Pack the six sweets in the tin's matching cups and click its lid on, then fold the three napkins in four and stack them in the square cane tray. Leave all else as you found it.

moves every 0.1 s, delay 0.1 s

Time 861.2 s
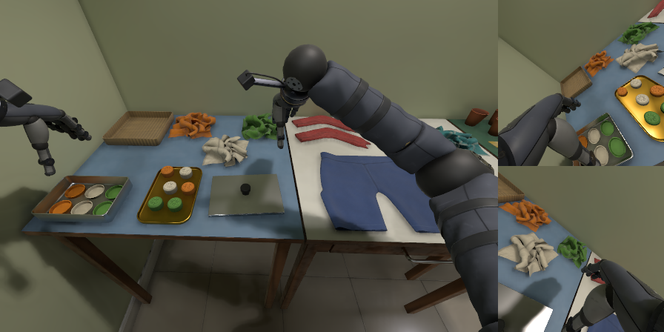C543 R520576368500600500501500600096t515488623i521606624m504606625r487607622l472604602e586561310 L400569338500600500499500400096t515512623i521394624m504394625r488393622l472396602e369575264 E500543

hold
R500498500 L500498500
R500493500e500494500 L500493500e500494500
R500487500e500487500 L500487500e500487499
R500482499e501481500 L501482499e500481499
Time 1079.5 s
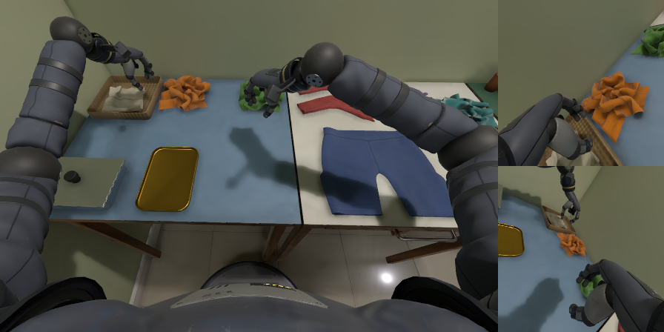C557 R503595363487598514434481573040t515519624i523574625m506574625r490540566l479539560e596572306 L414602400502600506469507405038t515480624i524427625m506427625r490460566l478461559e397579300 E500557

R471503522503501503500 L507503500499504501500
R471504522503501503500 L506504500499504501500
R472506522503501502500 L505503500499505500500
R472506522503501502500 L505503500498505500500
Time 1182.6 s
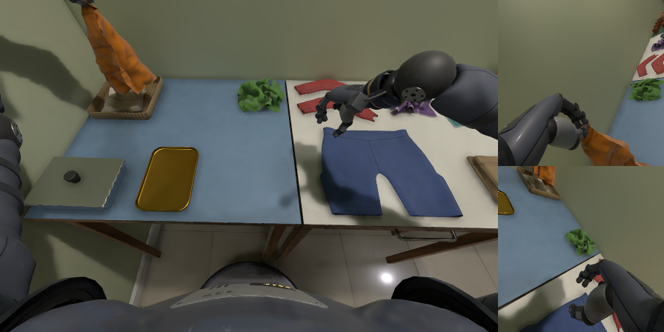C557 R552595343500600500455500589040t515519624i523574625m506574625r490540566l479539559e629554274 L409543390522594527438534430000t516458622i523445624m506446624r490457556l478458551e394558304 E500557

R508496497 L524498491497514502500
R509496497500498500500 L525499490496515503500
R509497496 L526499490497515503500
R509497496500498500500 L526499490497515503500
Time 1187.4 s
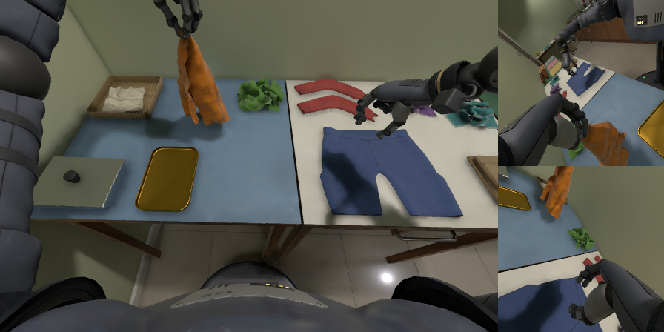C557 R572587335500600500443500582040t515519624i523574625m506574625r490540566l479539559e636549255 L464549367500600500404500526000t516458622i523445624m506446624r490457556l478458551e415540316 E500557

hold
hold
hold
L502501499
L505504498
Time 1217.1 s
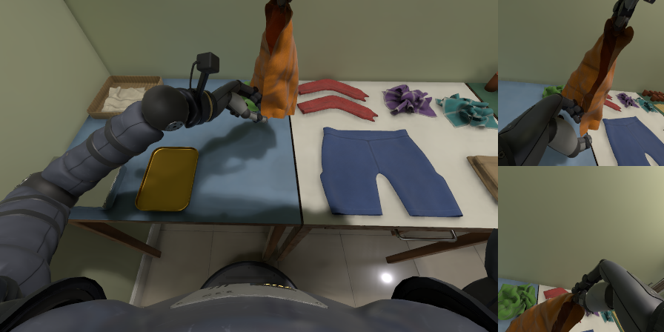C557 R514532360520591538543458580000t515538626i524548625m506550626r490543556l478542551e573504306 L508582342582558499499500400029t515475624i524431625m506431625r490460566l479461560e400592294 E500557

L503500500
hold
L500500500
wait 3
Lt500495500i500504500m500504500
hold
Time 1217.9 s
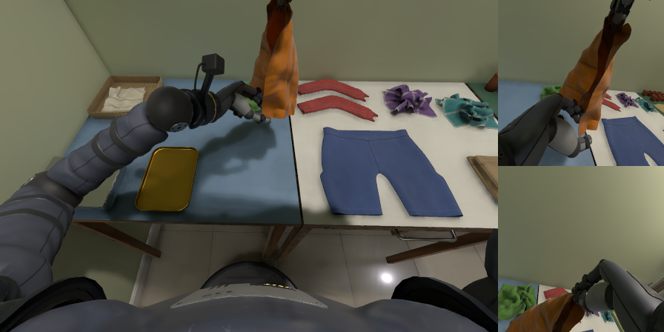C557 R514532360520591538543458580000t515538626i524548625m506550626r490543556l478542551e573504306 L509582342582558499499500400028t515475624i524432625m506432625r490460566l479461560e401592294 E500557

Lt500495500i500504500m500504500
Lt500496500i500504500m500504500
Lt500496500i500504500m500504500
Li500504500m500504500
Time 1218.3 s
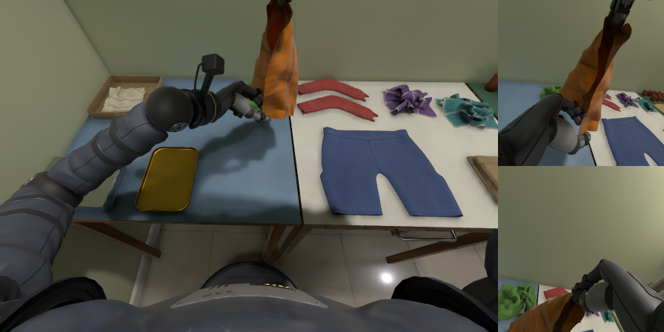C557 R514532360520591538543458580000t515538626i524548625m506550626r490543556l478542551e573504306 L509582342582558499499500400017t515469624i524437625m506437625r490460566l479461560e401592294 E500557

Lt500496500i500504500m500504500
Lt500496500i500504500m500504500
Lt500496500i500504500m500504500
Lt500496500i500505500m500504500
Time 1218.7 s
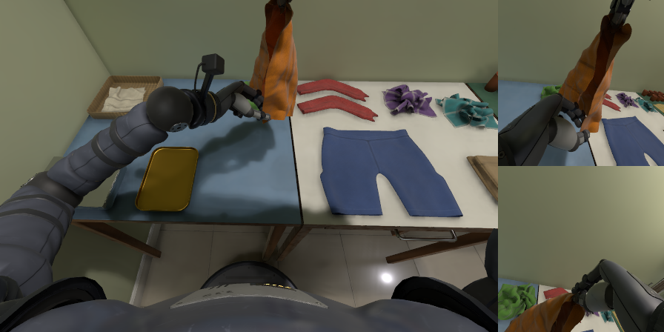C557 R514532360520591538543458580000t515538626i524548625m506550626r490543556l478542551e573504306 L509582342582558499499500400007t515464624i524442625m506442625r490460566l479461560e401592294 E500557

Lt500496500i500505500m500504500
Lt499496500i500505500m500504500
Lt499496500i500505500m500504500
Lt500496500i500505500m500504500
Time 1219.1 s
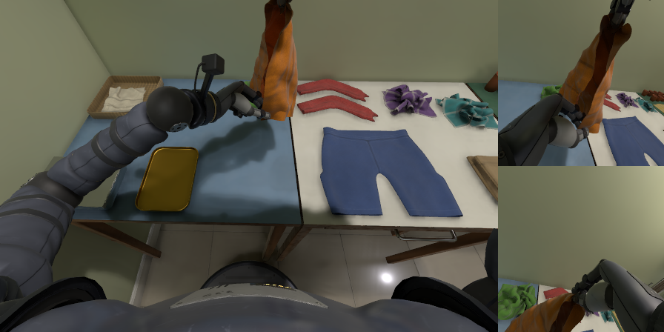C557 R514532360520591538543458580000t515538626i524548625m506550626r490543556l478542551e573504306 L509582342582558499499500400000t515461625i524447626m506446625r490460566l479461560e401592294 E500557

Lt500494500i500506499m500505500
Lt500493500m500505500
Lm500506499
Lt501489496i498506498m500506497r500500499l500500499
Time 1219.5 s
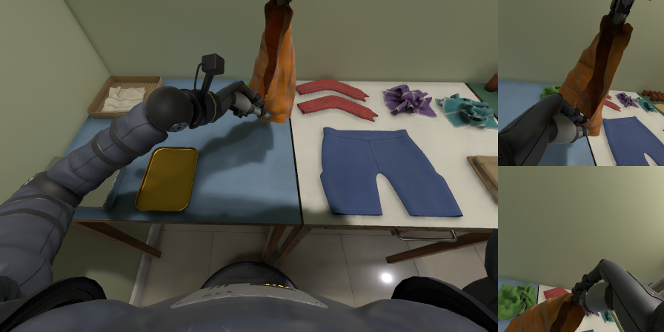C557 R514532360520591538543458580000t515538626i524548625m506550626r490543556l478542551e573504306 L509582342582557499499500400000t515460626i525450626m506448627r490460566l479461560e401592294 E500557

Lt502479492i496510496m499511494r500500497l501500497
Lt502473489i495513494m498514492
Li495512495r500500497
Lm498513493r500500497l501500497
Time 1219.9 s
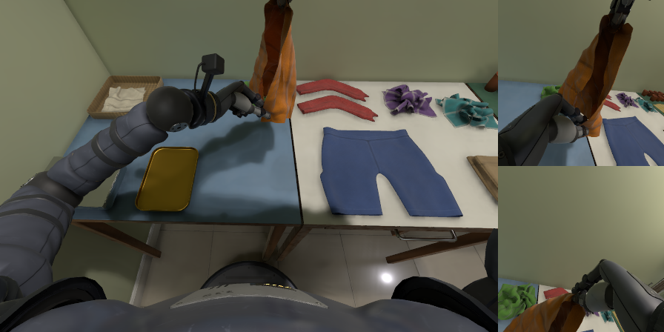C557 R514532360520591538543458580000t515538626i524548625m506550626r490543556l478542551e573504306 L509582342582557499499500400000t515459626i525451625m509449627r490460563l479461557e401592294 E500557

Lt502474490r500500497
Lr500500497
Lr500500497l500500498
Ll500500498
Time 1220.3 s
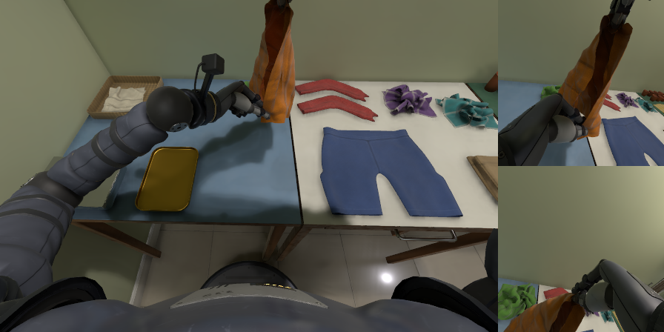C557 R514532360520591538543458580000t515538626i524548625m506550626r490543556l478542551e573504306 L509582342582557499499500400000t513459626i523451625m502451626r490460560l479461554e401592294 E500557

Lr500499497l500500498
Ll500499498
hold
Lr499499499
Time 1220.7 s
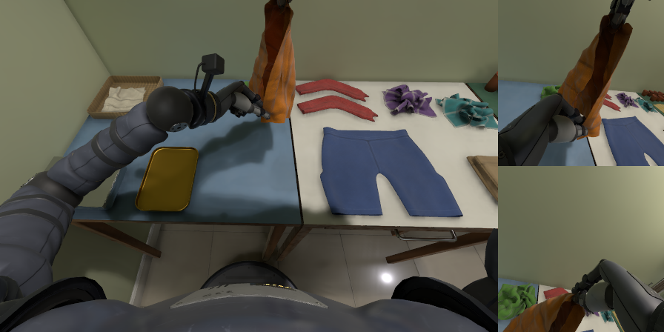C557 R514532360520591538543458580000t515538626i524548625m506550626r490543556l478542551e573504306 L509582342582557499499500400000t513459626i523451625m502451626r491459557l479460552e401592294 E500557

Ll500499499
Lr499499499
Lr500498499
Ll500499500
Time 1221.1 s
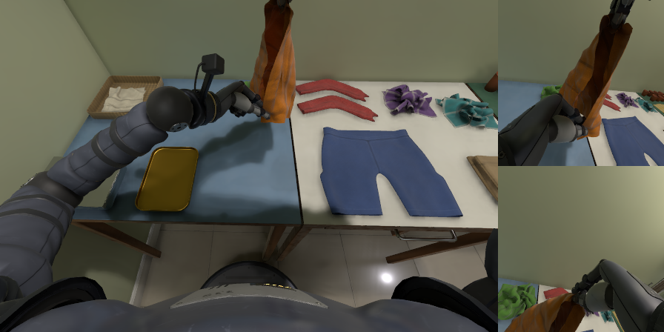C557 R514532360520591538543458580000t515538626i524548625m506550626r490543556l478542551e573504306 L509582342582557499499500400000t513459626i523451625m502451626r490458556l478459551e401592294 E500557

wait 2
Rt502522492i497491496m500491495 L499499500
R501501499499500500500e500495497 L497498500501501502500t504475491m503511494
R502503498t502523492e501493495 L493495499502503504500t504476491
R502504496e502494495 L489492499503505506500
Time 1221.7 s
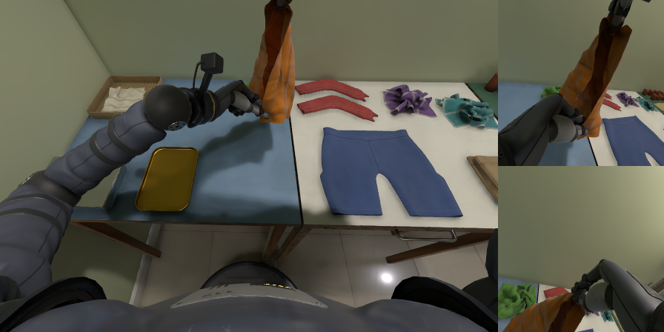C557 R515533360520591537543458580000t516539626i526548625m507550626r490543556l478542551e573502304 L507581342580560498497501400000t513459626i523451625m502451626r490457556l478458551e399590295 E500557

R503506495499500501500e503496496 L485490499503506509500
R504507495e504496496 L482488499504507511500i498511495
R505508495498500501500e504496496 L482487498504508511500
R504507495e504496496 L482487498504508510500m504510495
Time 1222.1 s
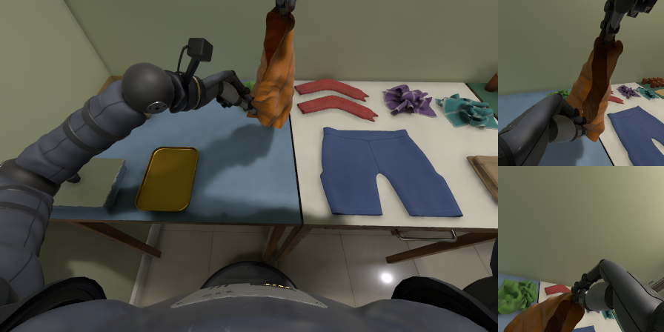C557 R516536358519592535543460581000t516539626i526548625m507551626r490543556l478542551e575501303 L499577341570571494486506401000t514459626i524451625m502451626r490457556l478458551e393580296 E500557

R504507495498500500500e504496496 L481486500504508510500
R504508494e503496496 L481485501504508511500
R503508494499500501500e503495495 L484486501505508510500t501478492m497511494
R503508495499500501500e503496495 L487488500507508509500
